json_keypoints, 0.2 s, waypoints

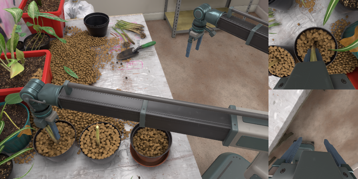R 685 -167 114, 0 0 -100, 0 -100 0, 80. L 738 665 115, -11 3 -99, 89 45 -8, 14. Camera 197 748 892, 48 -46 -74, -69 -73 0
{"right": {"points": [685.2, -167.2, 233.9, 684.9, -117.3, 113.8, 684.9, -217.3, 113.9]}, "left": {"points": [751.0, 660.4, 233.9, 753.1, 672.2, 113.2, 722.7, 656.8, 116.1]}}

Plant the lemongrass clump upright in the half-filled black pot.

{"right": {"points": [685.1, -167.4, 233.7, 685.0, -117.5, 113.7, 685.0, -217.5, 113.8]}, "left": {"points": [751.3, 660.3, 234.0, 751.1, 671.3, 113.5, 724.6, 657.9, 116.1]}}
